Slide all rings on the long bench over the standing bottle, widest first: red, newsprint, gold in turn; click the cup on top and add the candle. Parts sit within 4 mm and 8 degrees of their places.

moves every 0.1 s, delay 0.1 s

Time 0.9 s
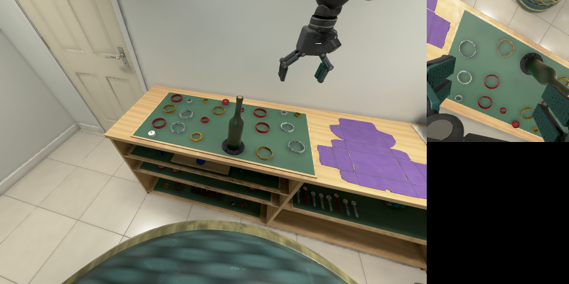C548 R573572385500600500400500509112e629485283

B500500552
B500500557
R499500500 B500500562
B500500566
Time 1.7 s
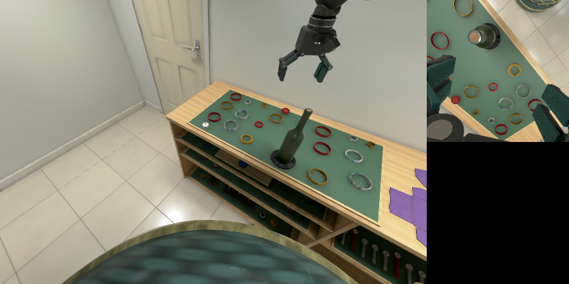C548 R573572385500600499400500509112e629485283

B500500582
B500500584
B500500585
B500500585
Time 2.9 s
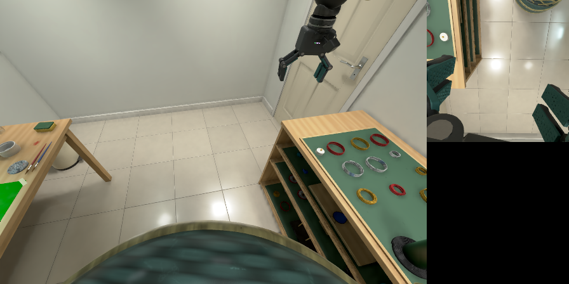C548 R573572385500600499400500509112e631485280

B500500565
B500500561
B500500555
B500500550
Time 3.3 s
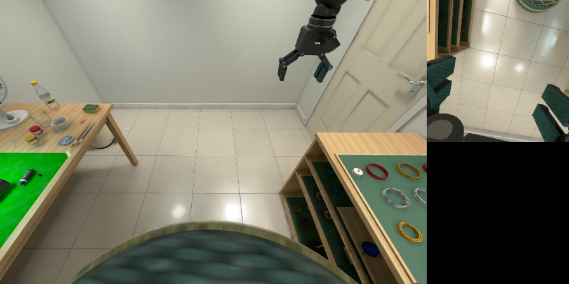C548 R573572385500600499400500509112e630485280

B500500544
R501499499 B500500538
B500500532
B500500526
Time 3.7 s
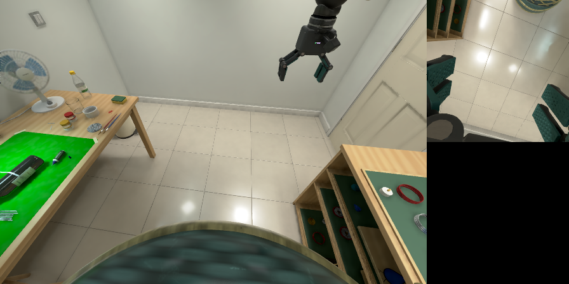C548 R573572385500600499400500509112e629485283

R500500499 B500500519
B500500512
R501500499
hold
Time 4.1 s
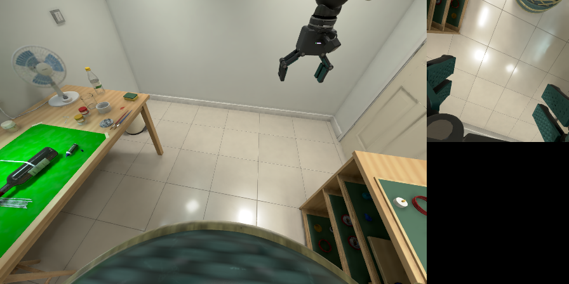C548 R573572385500600499400500509112e629485283

hold
hold
hold
B502500500
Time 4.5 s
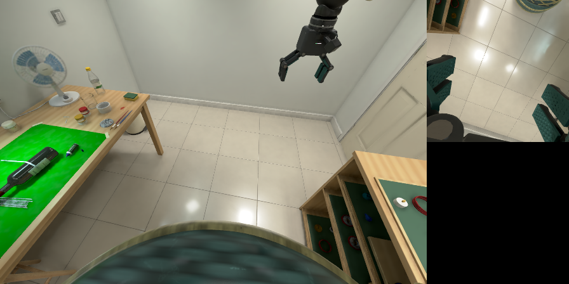C548 R574572385500600499400500509112e629485283

B508500500
B518500500
B528500500
B538500500
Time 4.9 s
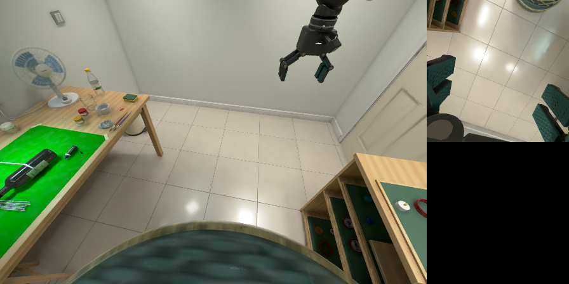C548 R574572385500600500400500509112e629485282

B546500500
B553500500
B558500501
B563500501
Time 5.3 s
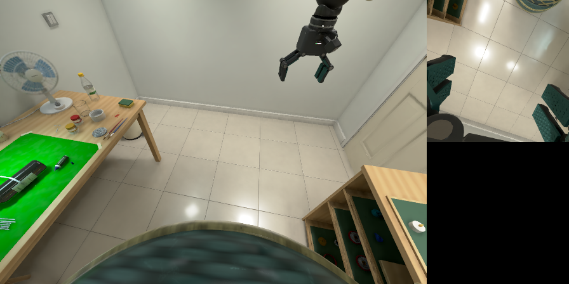C548 R574572385500600500400500509112e629485280

B566500500
B566500500
B565500500
B562500501
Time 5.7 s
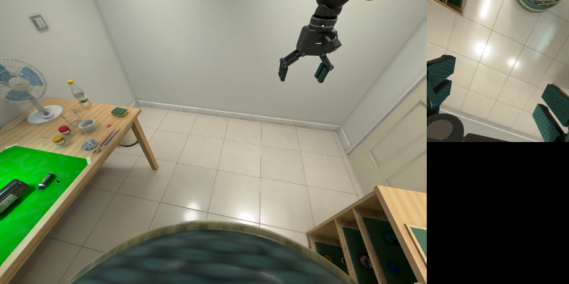C548 R574572385500600499400500509112e629485279

B557500501
B552500500
B545500500
B536500500
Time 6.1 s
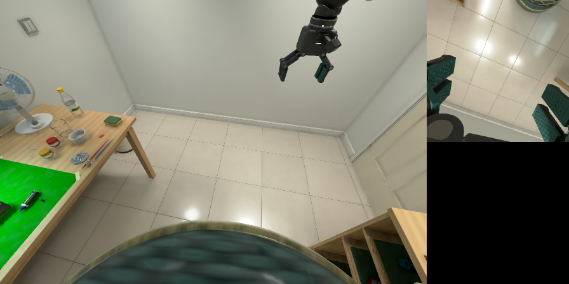C548 R574572385500600499400500509112e629485280

B526500500
B516500500
hold
B501500497
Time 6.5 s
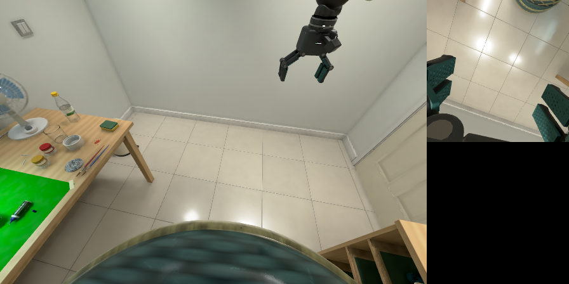C548 R574573385500600499400500509112e629485282

B500500491
B500500483
B500500477
R501500499 B499500471
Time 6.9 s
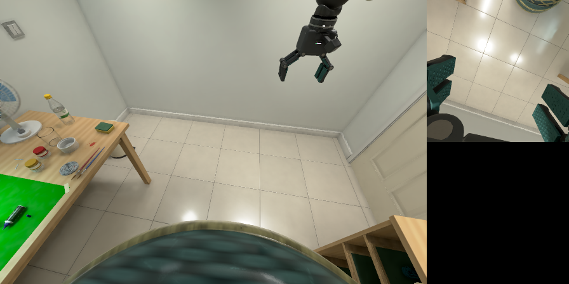C548 R574572385500600499400500509112e629485284

B499500465
B500500459
R500499500 B500500453
R501500500 B500500448
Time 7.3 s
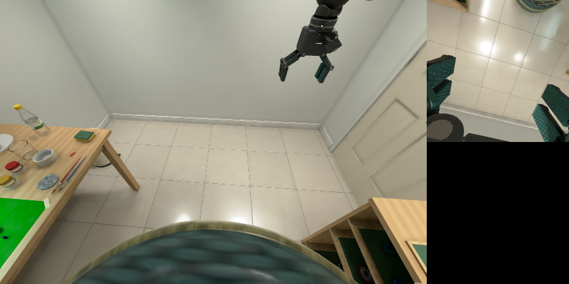C548 R574572385500600500400500509112e628485285

B500500442
B500500438
B500500433
B500500430
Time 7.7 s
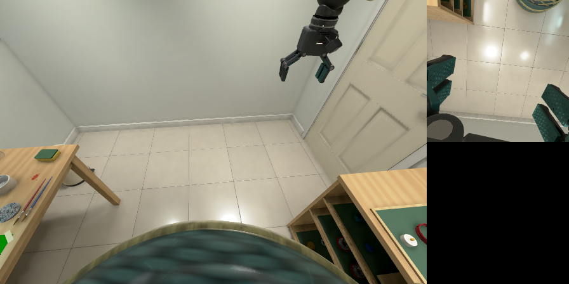C548 R574572385500600499400500509112e628485286

R500500499 B500500426
B500500423
R500499499 B500500421
B500500418
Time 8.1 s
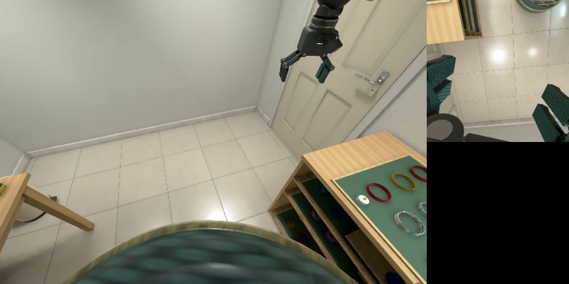C548 R574572385500600499400500509112e628485286

B500500416
B500500415
B500500414
B500500414
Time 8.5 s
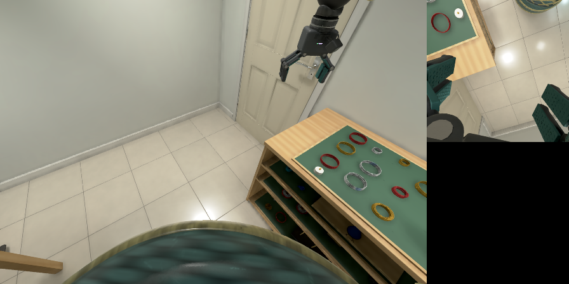C548 R574572385500600499400500509112e628485286

B500500414
B500500416
B500500417
B500500419
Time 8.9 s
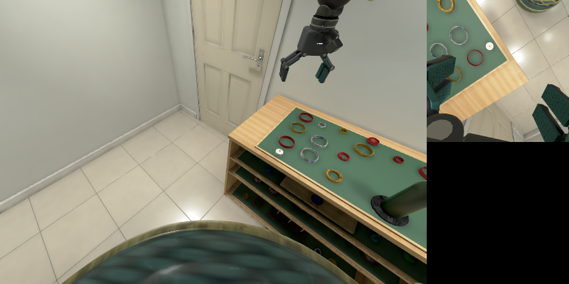C548 R574572385500600499400500509112e628485286

B500500421
B500500424
B500500426
B500500430
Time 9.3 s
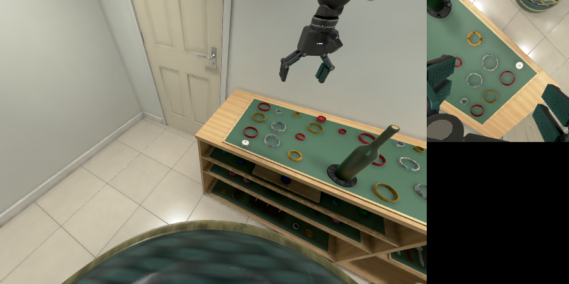C548 R574572385500600499400500509112e628485286

B500500435
B500500439
B500500444
B500500448
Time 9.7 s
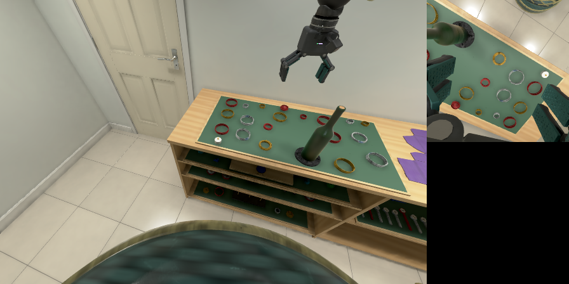C548 R574572385500600500400500509112e628485285

B500500454
R498500501 B500500460
B500500466
B500500472
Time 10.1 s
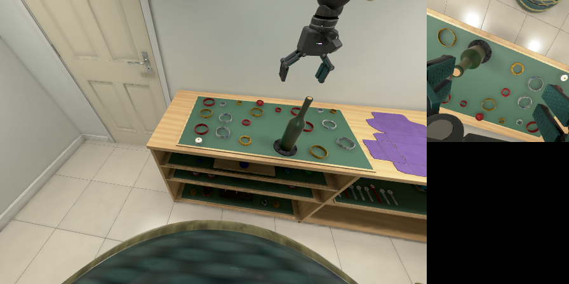C548 R574572385500600500400500509112e629485284

B500500479
R499499500 B500500485
R498499501 B500500491
hold
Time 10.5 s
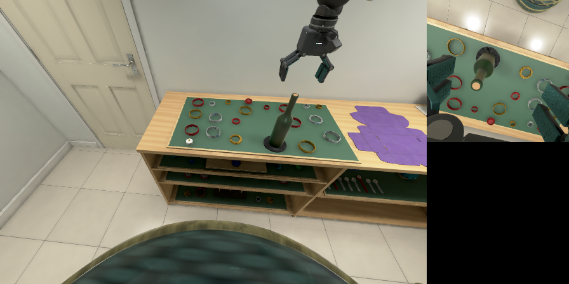C548 R574572385500600500400500509112e629485283

R498500500
hold
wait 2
R499500500
R497500502500500501500
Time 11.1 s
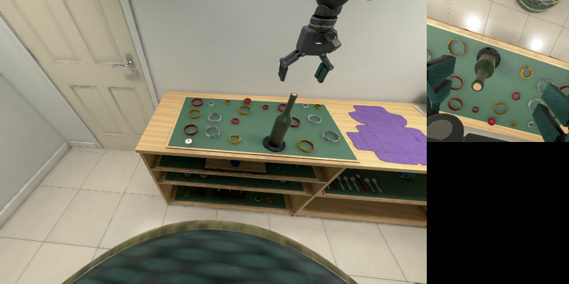C548 R574572385500600500400500509112e629485283

R493501504501501502500
R488503508501502503500
R482504512502503505500
R477506516502504507500
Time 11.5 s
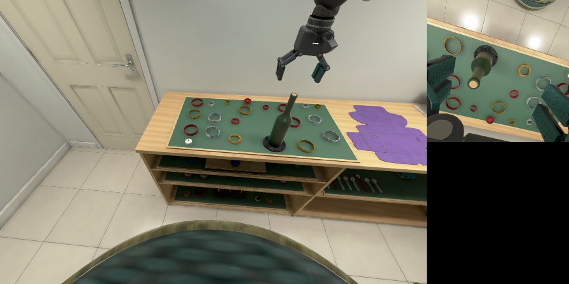C548 R571573387497600500401497510112e628485285

R472506519502505509500
R467507522503507511500
R462507526503508513500e490506520
R457508529503509514500
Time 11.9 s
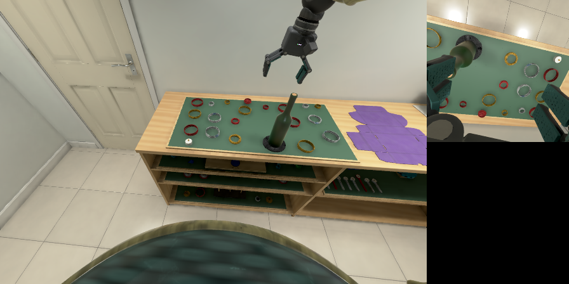C548 R559575395485599504403484518112e625487291

R453507532504510516500
R449507534503512517500
R448507537503513519500
R445506539502515520500e485516531
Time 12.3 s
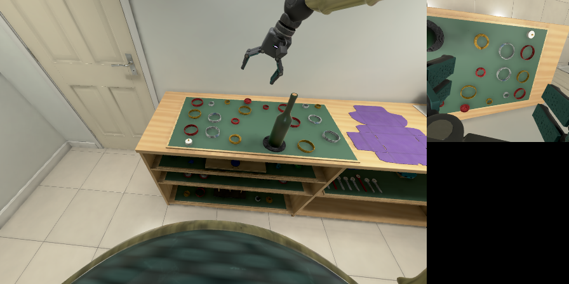C548 R540579408465593512412463531112e619491303

R444506541501516521500e483517531
R443505543501518522500
R445505544500519523500
R448505545499520523500
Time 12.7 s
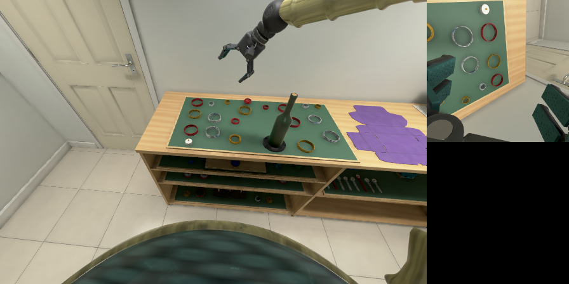C548 R516582426444579524436440549112e611498317

R451506546498521524500
R453507546497522524500
R458509545496523523500
R463512544495524523500
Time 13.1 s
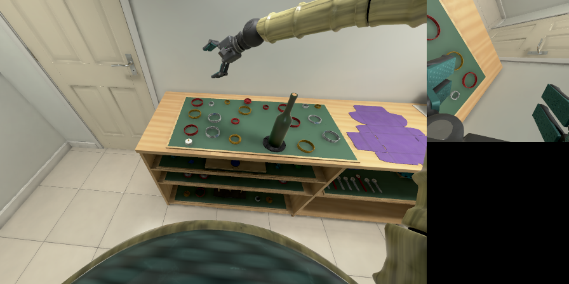C548 R495584446430560540476428565112e603511331

R469515542494524523500
R474519541493524523500
R479523538491525522500
R483526534491524520500
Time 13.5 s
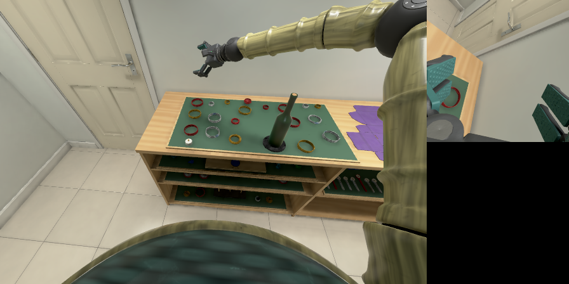C548 R481591464431542560523435572112e593525343

R486528530491524518500e479537520
R491532526490523517500
R494535522490523516500
R496536518490522515500
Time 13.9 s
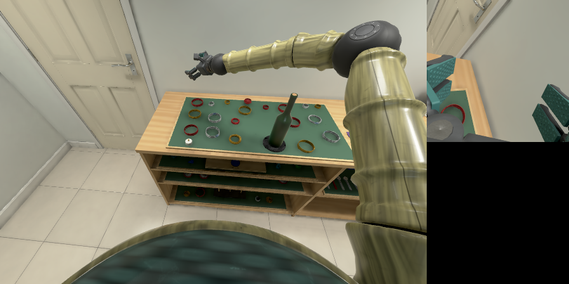C548 R475603477445535576563458565112e583540352

R497537513490520513500
R499536509491519511500e486532509
R500535506491517510500e487530508
R501533504492515508500e488526506
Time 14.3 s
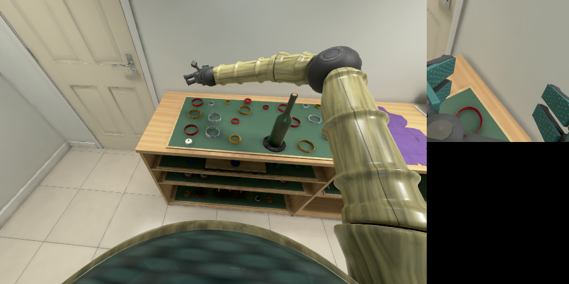C548 R473620484464538585588483545112e575557357

R500528502493513507500e488521505
R500525500493511506500e489517504
R501520499495509504500e491513503
R501516498496507503500e493512503
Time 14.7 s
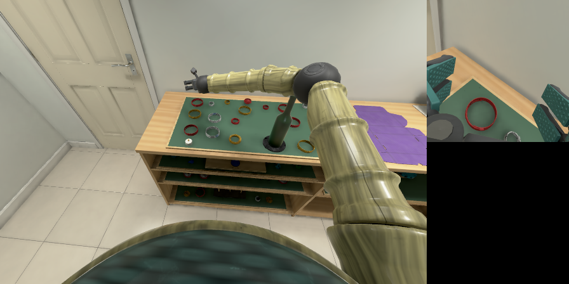C548 R474633485475545586596497529112e571565359

R500510499497505502500
R500505499
R499502499
R500500500500500500500
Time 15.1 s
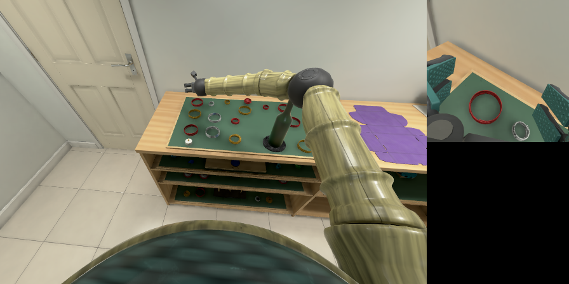C548 R474636484479547586597500524112e569566359

hold
hold
hold
R499506502500500500492
R498515506
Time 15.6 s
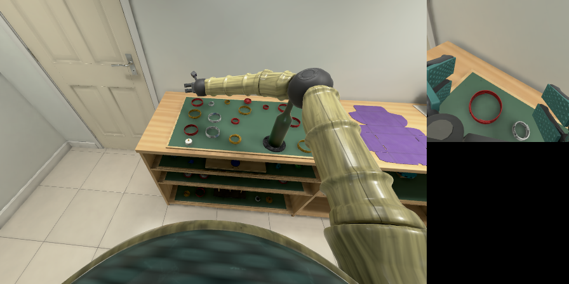C548 R474636484479547586597500524112e569567359

R497527512
R497535516
R497540517
R497539517
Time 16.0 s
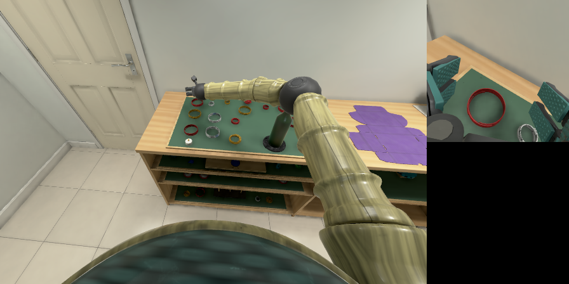C548 R473647489479547586597500524104e564575360

R497534513
R498527508
R499519504
R501514502
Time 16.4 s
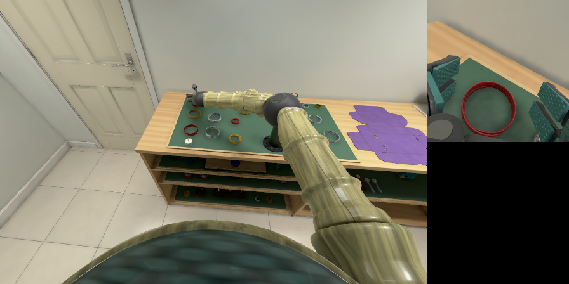C548 R472662495479547586597500524104e554589360

R500507500
hold
hold
R500500500500500500478
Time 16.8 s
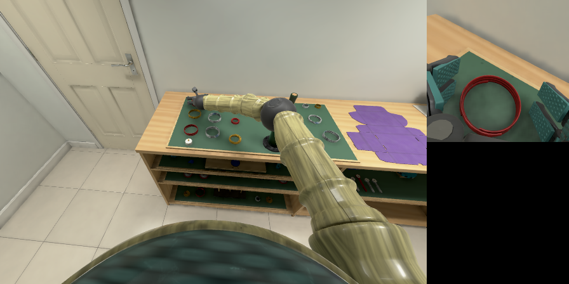C548 R472665495479547586597500524104e554591360

hold
hold
hold
hold
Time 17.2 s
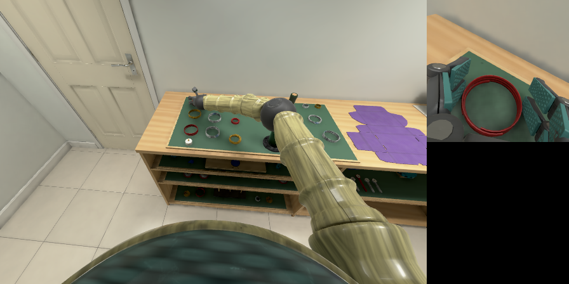C548 R472665495479547586597500524083e554591360

hold
R500498500
R500492500
R500483500
R500473499
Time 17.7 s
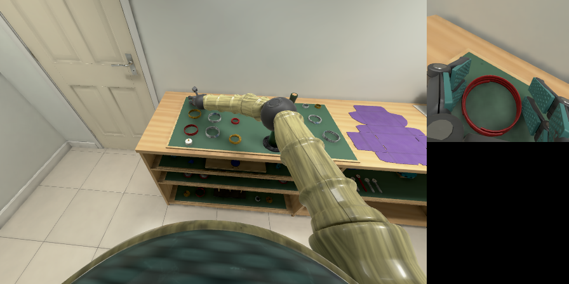C548 R472663495479547586597500524082e555588360

R500468499
R500473500
R500482500
R499492500
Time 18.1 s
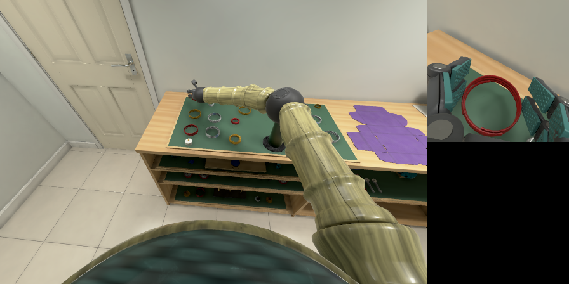C548 R472652495479547586597500524082e557580361

hold
hold
R500499500
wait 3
R501499500
hold
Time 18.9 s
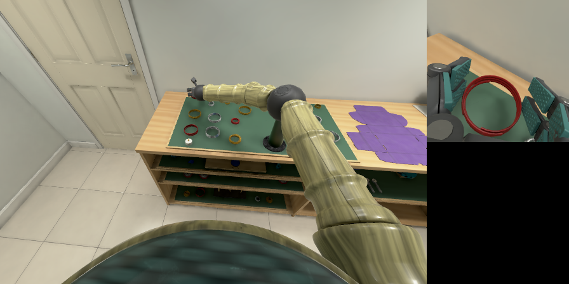C548 R472650495479547586597500524082e557580361

hold
hold
R505495495
R512490489
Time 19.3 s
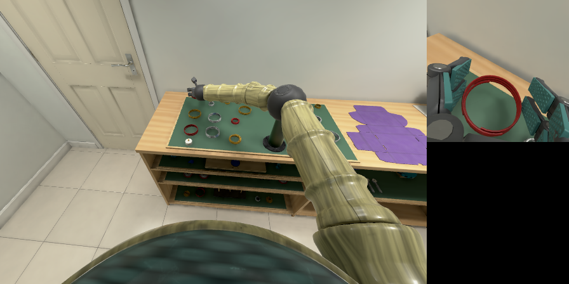C548 R472650495479547586597500524082e557580361

R523483481
R531479474
R535475471
R536474469
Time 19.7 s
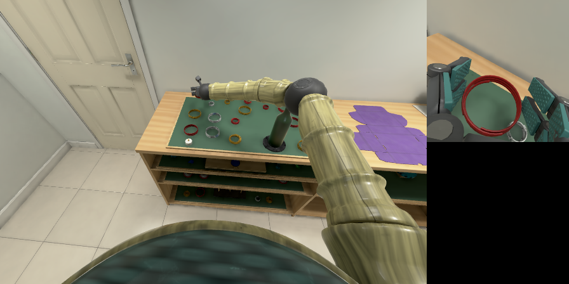C548 R481644488479547586597500523082e572572359

R537473468
R538474468
R538474469
R538474469
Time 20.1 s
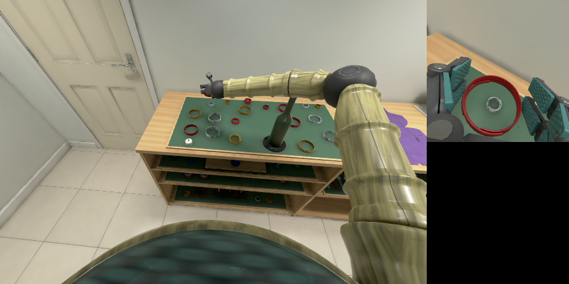C548 R497632474479547586597500524082e595561353

R537473469
R537474468500501500500
R537474468e541475472
R537474469
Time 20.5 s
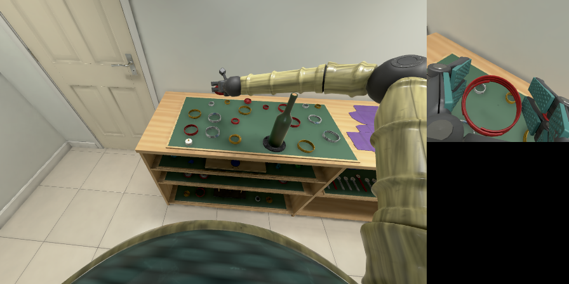C548 R513621461480546586597500523082e614552343

R538473469
R538474469
R538474469
R538474469
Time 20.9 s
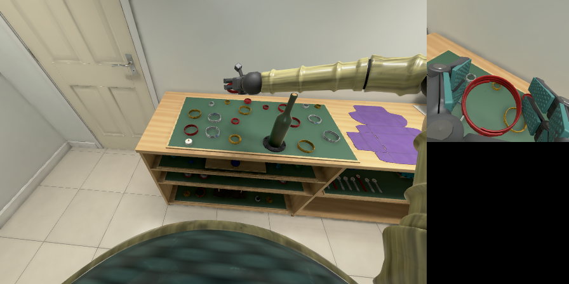C548 R529609447480546586597500523082e631543330

R537474468
R537473468
R538474468
R538474469
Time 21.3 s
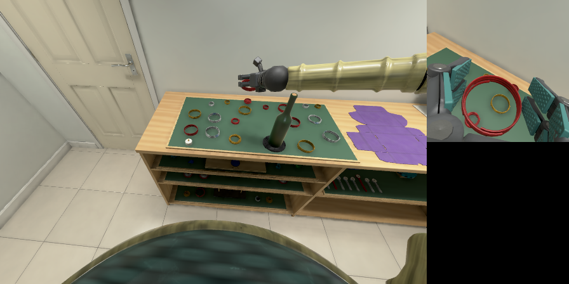C548 R545598433480546586597500523082e647536313

R538474469
R538476468499500499500
R539479467
R540483467
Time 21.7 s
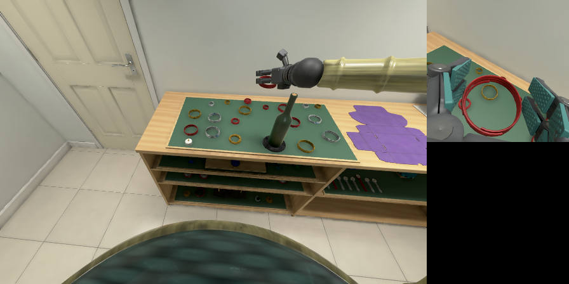C548 R561587420480546586597500523082e660533292

R539489468
R537495470500501500500
R529501476
R520504483
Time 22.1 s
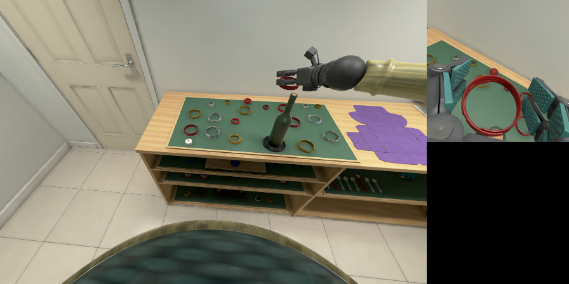C548 R577582406480546586597500522082e672537271

R510505492
R502505498
R500504500
hold
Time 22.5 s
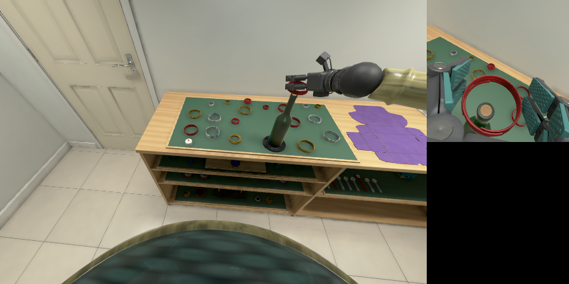C548 R583584401480547586598500522082e675542264

hold
hold
hold
hold
R498500500
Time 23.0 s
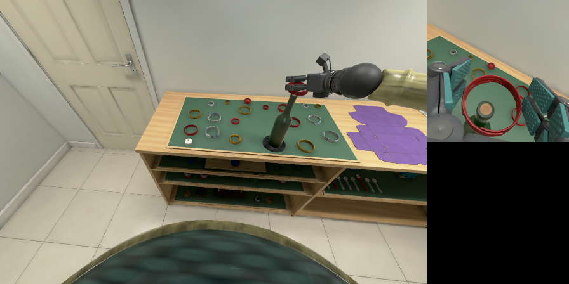C548 R583584401480547586598500522082e675542264

hold
hold
hold
R497508499
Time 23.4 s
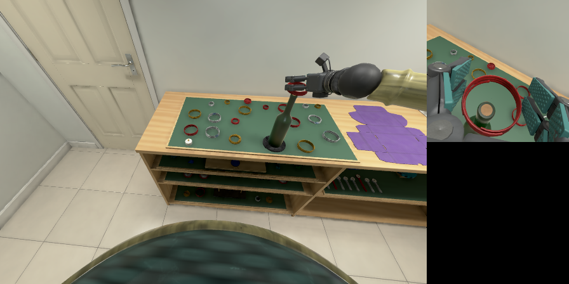C548 R583584401480547586598500522082e675542264

R496518498
R497533499
R499545500
R500551500
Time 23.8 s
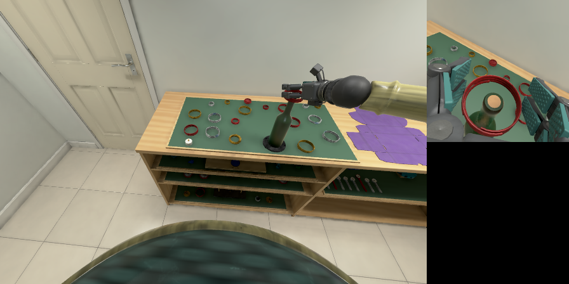C548 R582597401481547586598500522082e676547267

R500549500
R499540500
R499529500
R499520500
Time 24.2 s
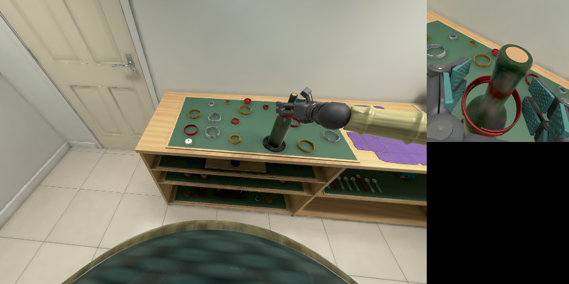C548 R582614401481547586598500522082e676553270

R499514499
R499512500
R499512500
R499513500
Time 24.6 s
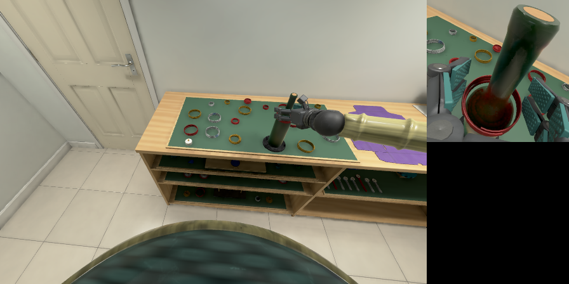C548 R582621401481547586598500522082e676557272

R500512500
R499512500
R499513500
R499519500
